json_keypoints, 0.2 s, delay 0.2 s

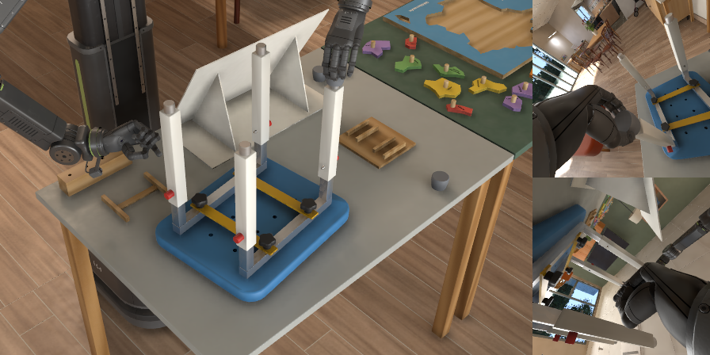R 413 -231 179, 99 14 -3, -12 96 27, 0, tips 18 37 67, 15 40 105, 5 37 63, -8 34 56, -18 33 50. L 654 40 390, 1 -1 -100, -42 91 -1, 33, tips 12 -17 104, 18 -62 105, 3 -63 105, -10 -57 102, -23 -59 92. Base. Camera 1479 -907 1203, -55 51 -66, 68 74 1
{"right": {"points": [293.7, -247.2, 181.8, 413.8, -240.4, 176.2, 411.3, -221.3, 181.5], "thumb": [18.0, 37.2, 67.5], "index": [14.6, 40.5, 104.7], "middle": [5.0, 36.8, 62.9], "ring": [-8.3, 33.6, 55.7], "little": [-18.3, 32.9, 50.5]}, "left": {"points": [652.8, 41.3, 510.1, 642.6, 64.4, 389.8, 665.1, 16.0, 390.5], "thumb": [12.2, -16.5, 104.2], "index": [18.0, -62.2, 105.3], "middle": [3.1, -62.8, 105.2], "ring": [-10.5, -56.9, 101.9], "little": [-22.9, -58.8, 91.9]}, "base": [0.0, 0.0, 0.000]}

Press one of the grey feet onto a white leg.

{"right": {"points": [293.8, -246.9, 182.1, 413.9, -240.1, 176.2, 411.4, -221.0, 181.5], "thumb": [17.4, 36.9, 68.0], "index": [14.6, 40.3, 105.0], "middle": [5.0, 36.4, 63.1], "ring": [-8.2, 33.4, 55.6], "little": [-17.6, 32.6, 50.1]}, "left": {"points": [652.9, 41.7, 496.4, 645.8, 58.0, 376.1, 661.9, 23.2, 376.6], "thumb": [16.0, -52.3, 90.2], "index": [16.8, -40.2, 99.3], "middle": [4.1, -48.3, 101.2], "ring": [-10.5, -54.9, 101.9], "little": [-22.9, -56.8, 91.9]}}
